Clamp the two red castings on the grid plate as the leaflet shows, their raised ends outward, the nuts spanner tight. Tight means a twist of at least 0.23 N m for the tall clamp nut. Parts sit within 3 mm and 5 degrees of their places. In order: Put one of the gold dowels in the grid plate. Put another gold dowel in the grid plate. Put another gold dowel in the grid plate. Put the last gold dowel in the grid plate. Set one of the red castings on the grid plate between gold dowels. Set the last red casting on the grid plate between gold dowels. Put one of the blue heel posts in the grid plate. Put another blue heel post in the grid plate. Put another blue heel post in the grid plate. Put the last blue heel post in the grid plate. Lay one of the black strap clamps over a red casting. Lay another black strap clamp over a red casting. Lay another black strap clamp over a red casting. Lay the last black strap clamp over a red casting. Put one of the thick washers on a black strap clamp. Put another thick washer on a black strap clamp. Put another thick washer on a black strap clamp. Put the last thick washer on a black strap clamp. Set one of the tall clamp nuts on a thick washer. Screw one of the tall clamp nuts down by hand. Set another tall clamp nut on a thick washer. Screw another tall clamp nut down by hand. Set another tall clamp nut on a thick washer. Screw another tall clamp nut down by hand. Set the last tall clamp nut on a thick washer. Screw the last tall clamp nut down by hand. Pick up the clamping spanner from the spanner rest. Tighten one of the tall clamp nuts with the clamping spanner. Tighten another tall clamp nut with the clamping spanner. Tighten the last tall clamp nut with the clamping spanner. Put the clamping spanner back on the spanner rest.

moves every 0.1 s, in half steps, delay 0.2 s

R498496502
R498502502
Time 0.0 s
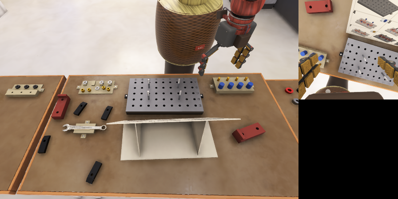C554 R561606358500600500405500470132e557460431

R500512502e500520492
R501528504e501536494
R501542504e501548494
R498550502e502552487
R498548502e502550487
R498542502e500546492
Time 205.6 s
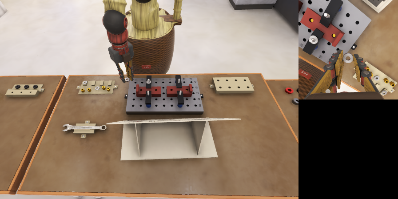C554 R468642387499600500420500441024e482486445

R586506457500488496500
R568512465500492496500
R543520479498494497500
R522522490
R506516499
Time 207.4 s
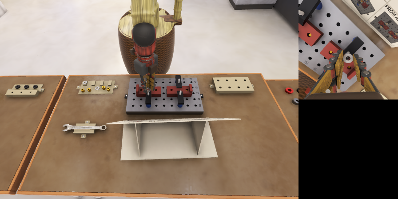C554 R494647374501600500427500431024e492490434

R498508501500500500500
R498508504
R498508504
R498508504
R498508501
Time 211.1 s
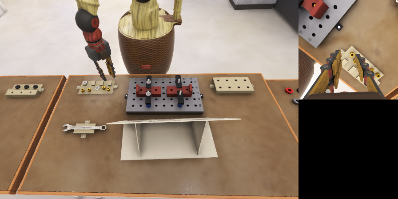C554 R440643394502600500427501431033e469487446

R391502543
R394512544
R401528542
R418554534
R441574525
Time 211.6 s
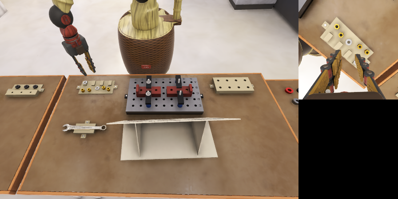C554 R412644405502600500427501431033e455490449

R467578515
R483568507
R498552504
R502534503
hold
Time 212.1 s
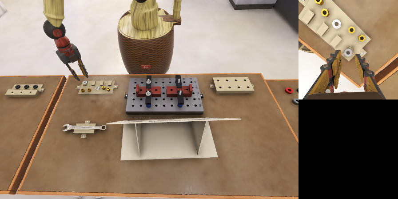C554 R398661410502600501427502431033e440501444

R501502502
hold
hold
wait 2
R505496501
hold
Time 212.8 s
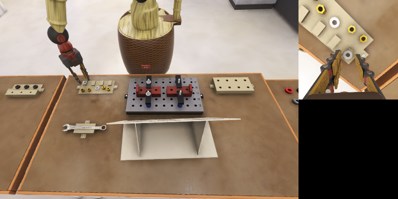C554 R398666410501600501427501431033e438504442

hold
hold
R503506501
R503516501
R503518501
R501512502
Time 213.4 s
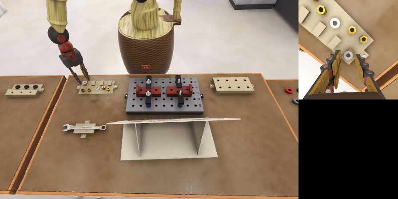C554 R398666410501600500427501431033e438504442

R501504502
hold
hold
hold
R501498502500500500487
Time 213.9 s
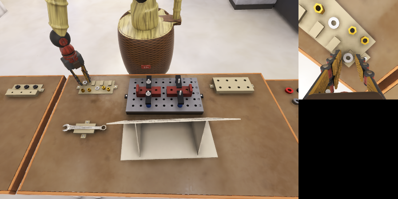C554 R398669410501600501427501431033e436507440

hold
hold
hold
hold
hold
hold
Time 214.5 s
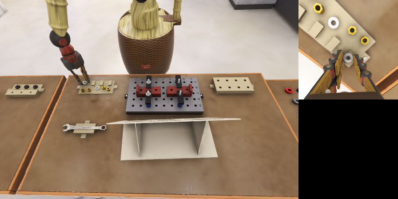C554 R398670410501600501427501431025e436507440

R503496501500500500495
hold
hold
R502496503
hold
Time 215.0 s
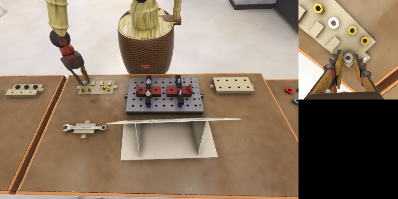C554 R398670410501600501427501431024e436507440

hold
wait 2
R503472501
R505444501
R512414500
R526402501
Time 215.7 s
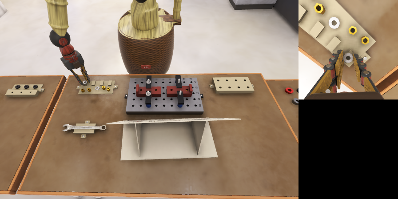C554 R398668410501600501427501431024e437506441

R548402495
R572416493
R595444488
R608470486
R615490486
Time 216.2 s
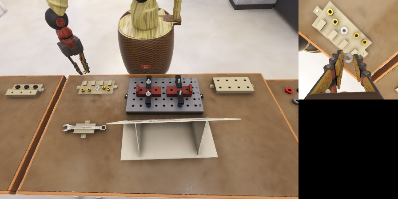C554 R407646409500600500427500431024e453491450

R616494488499500498500
R617496487
R617496487
R617496487
R617496487
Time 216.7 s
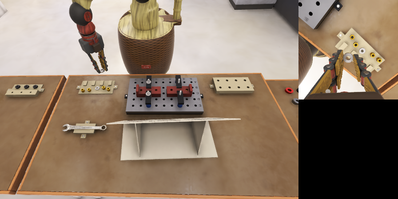C554 R435642405499600501427500432024e469485453

R617498487
R617498487
R616498485
R615496486
R615496486
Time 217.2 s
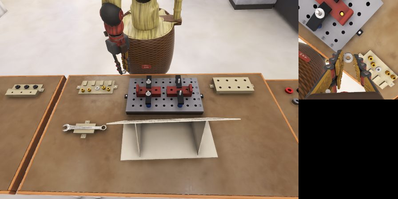C554 R465642401499600501427500432024e482483454

R615496486
R615498486
R615498486
R615496486
R615496486
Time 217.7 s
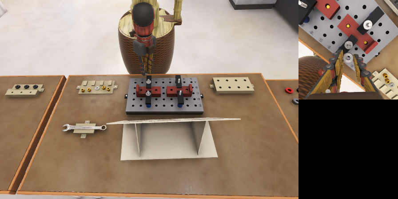C554 R494641397498600501427499432024e492483453

R612498485
R606502487500500496500
R593506489
R574512491
R546520496
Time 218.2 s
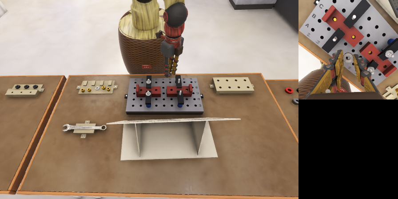C554 R523641394499600501427499431024e503485449

R524522498
R507516500
hold
hold
hold
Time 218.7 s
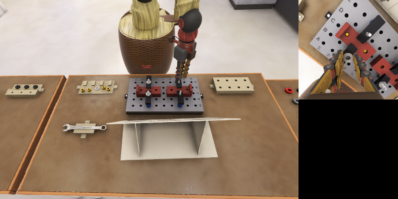C554 R535646392500600501427500431024e509488443

hold
hold
hold
R497498502
hold
hold
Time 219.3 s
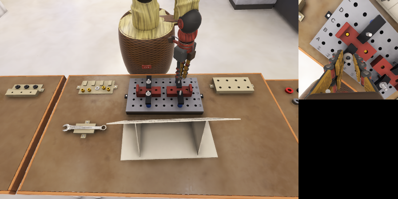C554 R535646392500600501427501431024e509488443

R497496502
hold
R498498504
R497504506
R497506506
R496504505
R498502501
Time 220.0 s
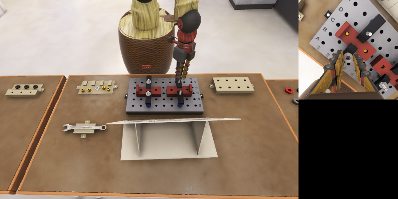C554 R534647393500600501427501432024e509488443

R498504501
R498506501
R498508504
R498508504
R499506503
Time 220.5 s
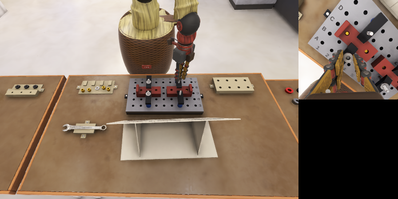C554 R534649393500600501427501432024e510489442

R498506501
R498508501
R497508502
R498508504
R499508503
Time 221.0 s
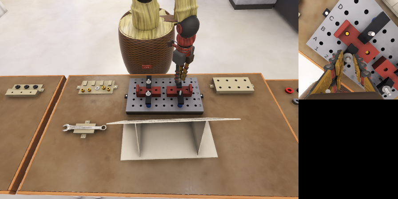C554 R534651393500600501427501431024e511491440

R499508503
R498506501
hold
hold
R498500501500500500510
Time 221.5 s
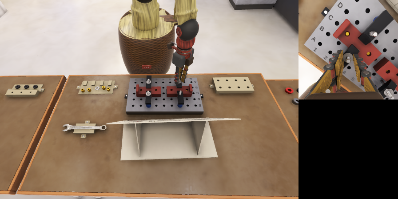C554 R534654393500600501427501432024e512492438

R498500501500500500509
hold
hold
hold
hold
R498492504
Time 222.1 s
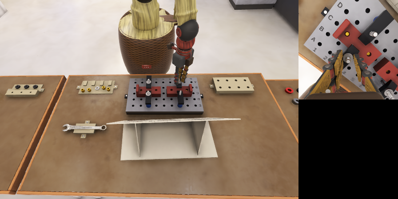C554 R534655393500600501427501432027e512493438

R497472502
R488452503499504498500
R455442506500522500500
R418448511500542500500
R394464509500554500500
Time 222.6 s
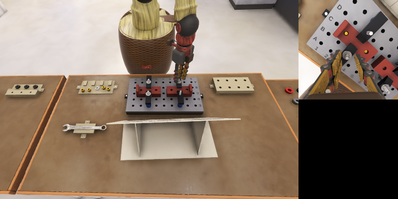C554 R533649393501600501426501433033e510490441

R382484509501556502500
R376496510501558502500
R376498510501558502500
R377498512502558503500
R375498513500556504500
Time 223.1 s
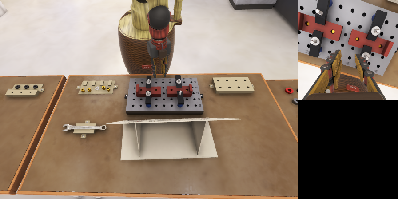C554 R505643394502600500403502475033e497484449

R374498511500556504500
R374498511500558504500
R374500511502558503500
R376500510500558504500
R376498510500558504500
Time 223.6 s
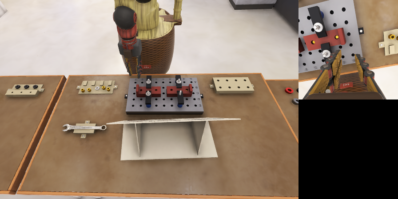C554 R474643397502600500403502525033e485484450

R377498512502558503500
R374498511502558503500
R376502510502556503500
R379514511500556504500
R388530510500556504500
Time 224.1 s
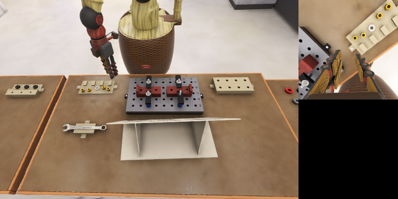C554 R442643398502600500427501569033e472486449

R412554508502554503500
R438572504502550503500
R465576504500542504500
R484566505499532503500
R498548504499518503500
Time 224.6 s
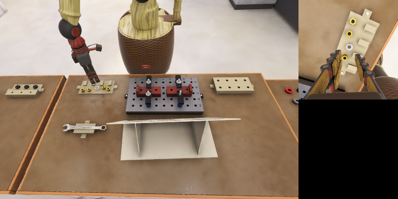C554 R419656400502600501466500594033e455494441

R502534503499508503500
R501516502
hold
hold
hold
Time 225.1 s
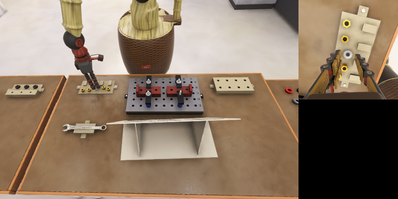C554 R418666400500600501477499597033e449502436

R503498501
hold
R504498500
R505496501
hold
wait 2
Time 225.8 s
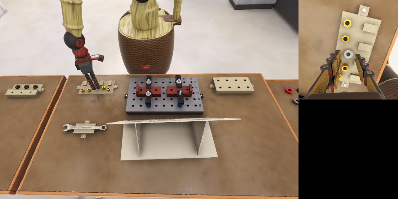C554 R419666400500600501477499597033e449502435

R498512501
R498526501
R501530502
R501522502
R501510502
hold
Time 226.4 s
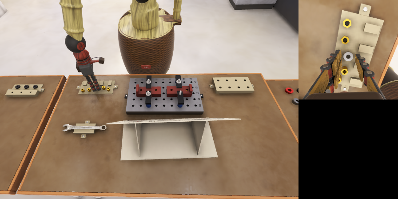C554 R418669400500600501477499597033e447505433

hold
hold
hold
R501496502
hold
hold
R502496503500500500487
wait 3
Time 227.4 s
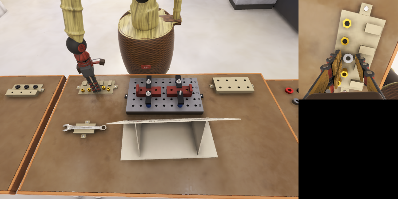C554 R418672400500600501477499597033e446506432

hold
hold
hold
R501496502500500500495
hold
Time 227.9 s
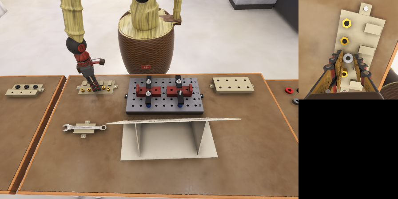C554 R418672400500600501477499597024e446506433

hold
R503474501
R505448501
R510418501
R521402500
R535398493
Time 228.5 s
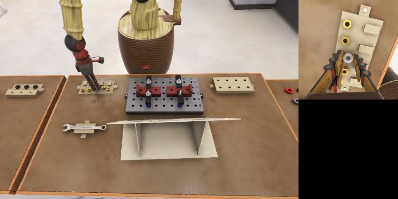C554 R418667400500600501477500597024e448503435

R556408488
R580434483
R596458478
R607480477
R610490475
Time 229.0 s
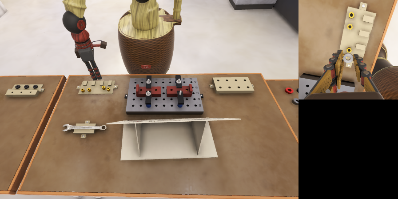C554 R429645397500600501477499597024e464489446

R613496475
R610496475498500497500
R611496476
R611496476
R610494475
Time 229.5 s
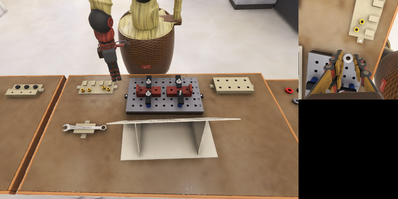C554 R456642391499600501477499597024e477486446

R610496475
R610496475
R610496475
R609496473
R609496476
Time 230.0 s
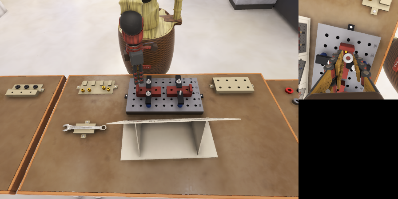C554 R482642385499600501477499597024e488486444

R609496476
R609496476
R606498475
R600500476
R586508480
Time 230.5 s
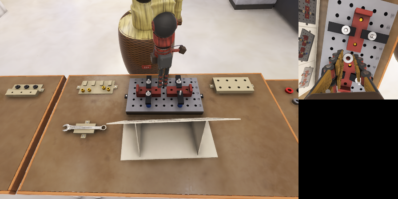C554 R513641378499600501477499597024e500487439

R568514486
R543520491
R521522497
R505514501
R499504503
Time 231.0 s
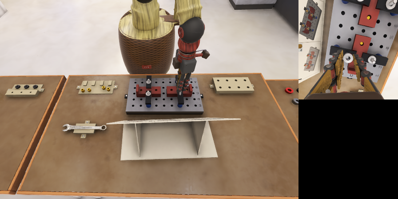C554 R532644373499600501477499597024e509491433

R498496501
hold
hold
hold
hold
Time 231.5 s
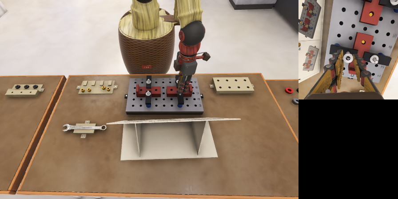C554 R534646373500600501477499597024e510493432

R497496502
hold
R497498502
R497498502
hold
R498498501
R499504503
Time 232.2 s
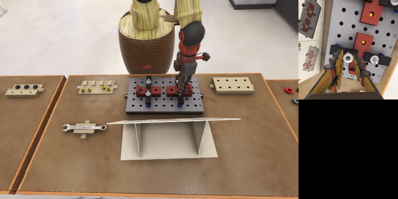C554 R534647373500600501477499597024e510493432

R499508503
R498508504
R498506504
R498508504
R499508503
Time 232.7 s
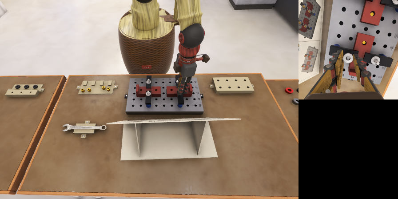C554 R534649373500600501477499597024e511494431

R498508501
R498508501
R497508502
R499508503
R499506503
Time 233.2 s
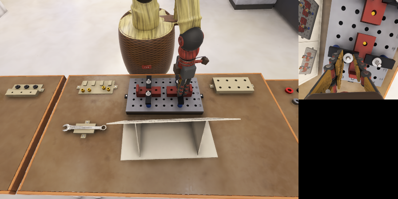C554 R534652373500600501477499597024e511495429

R499506503
R497508502
R497508502
R498504501
R498500501
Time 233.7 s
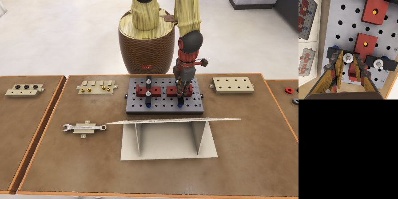C554 R534654373500600501477499597024e512497427

hold
hold
R498496501
hold
hold
hold
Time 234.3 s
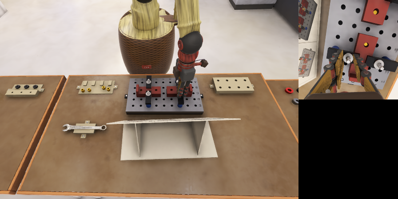C554 R534655373500600501477499597024e512497427

R498498504500500500510
R498498504500500500509
hold
R498496501
R498496501
hold
R498494504
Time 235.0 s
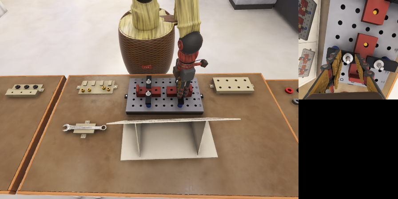C554 R534655373500600501477499597034e512497427

R495472503
R487450505497494499491
R453442511497476499500
R413448521500456500500
R384466524501444502500
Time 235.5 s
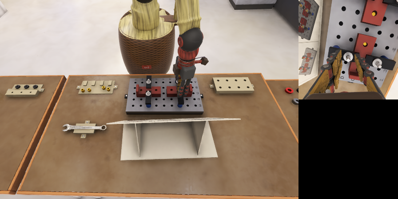C554 R533652373500600501477499597032e510494430

R374484525501440502500
R370498527501438502500
R369498526501438502500
R370498527501438502500
R370498527500440504500
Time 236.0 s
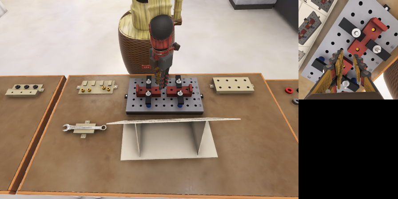C554 R506643378501600500435501576024e496488439

R368500528500440504500
R367498527500438504500
R369498526499438503500
R369498526499440503500
R369498526500440504500
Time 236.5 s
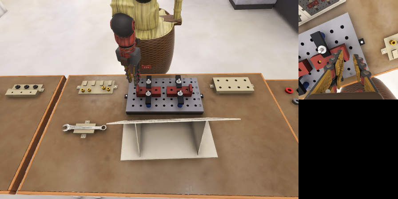C554 R473643384502600500405502531024e483486442

R369498526500438504500
R370498527502438503500
R370500527502440503500
R369506526500440504500
R375516524500440504500
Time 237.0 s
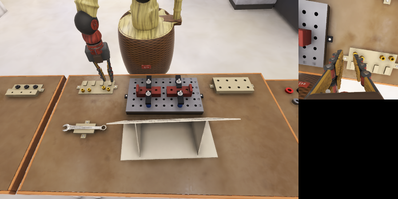C554 R440643390502600500403502478024e468488444

R393542523500440504500
R417566516500444504500
R449578511502452503500
R475572505500462504500
R493558504499476503500
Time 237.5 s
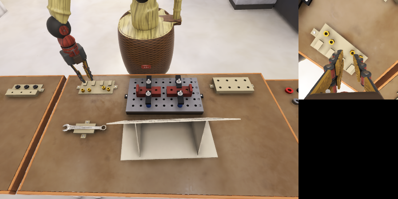C554 R411651396502600500426501432024e451496440

R499540503
R501520502499498503500
hold
hold
hold
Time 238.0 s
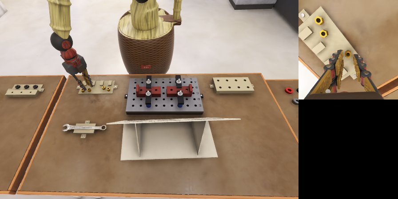C554 R407665396501600500440501420024e443504435

hold
hold
hold
R504498502
hold
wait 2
